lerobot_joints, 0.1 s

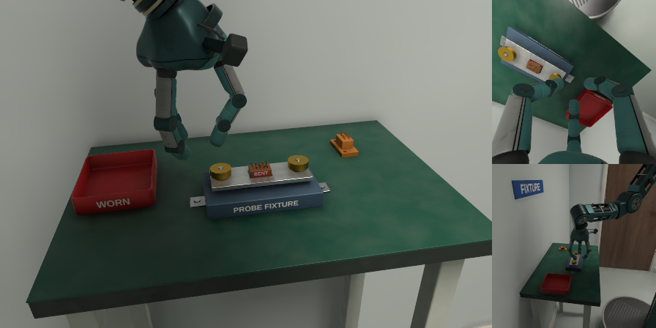R joints -62 30 61 -36 -111 -65, 333 350 117, 0 0 -100, -51 86 0, 39, tips 0 -28 152, 24 14 152, -24 14 152. Torso joints 823. Base. Camera -66 132 326, 82 31 -48, 33 -94 -4
{"j1.pos": -62.4, "j2.pos": 30.2, "j3.pos": 60.6, "j4.pos": -35.8, "j5.pos": -110.6, "j6.pos": -65.0, "grip.pos": 26, "thumb_x.pos": 0.0, "thumb_y.pos": -28.1, "thumb_z.pos": 152.4, "index_x.pos": 24.0, "index_y.pos": 13.9, "index_z.pos": 152.2, "middle_x.pos": -24.0, "middle_y.pos": 13.9, "middle_z.pos": 152.2, "t1.pos": 823.0, "forward.pos": 0.0, "left.pos": 0.0, "turn_left.pos": 0.0}

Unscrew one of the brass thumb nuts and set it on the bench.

{"j1.pos": -63.4, "j2.pos": 29.1, "j3.pos": 63.0, "j4.pos": -36.2, "j5.pos": -112.1, "j6.pos": -64.9, "grip.pos": 27, "thumb_x.pos": 0.0, "thumb_y.pos": -27.8, "thumb_z.pos": 152.6, "index_x.pos": 24.1, "index_y.pos": 14.5, "index_z.pos": 152.3, "middle_x.pos": -24.1, "middle_y.pos": 14.5, "middle_z.pos": 152.3, "t1.pos": 823.0, "forward.pos": 29.8, "left.pos": -0.5, "turn_left.pos": -2.2}
